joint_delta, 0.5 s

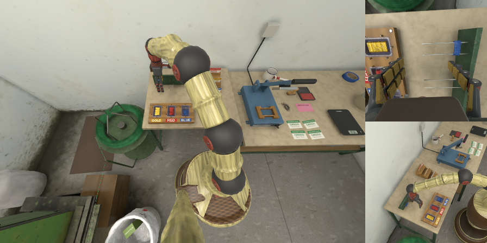R joints -23 35 19 64 1 64 -63, 689 279 918, -3 0 -100, 100 -8 -3, 103. Torso joints 138. Base. Camera 41 189 1608, 43 -5 -90, -10 -99 0

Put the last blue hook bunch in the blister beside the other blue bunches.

R487563471426493520516500 B500500500
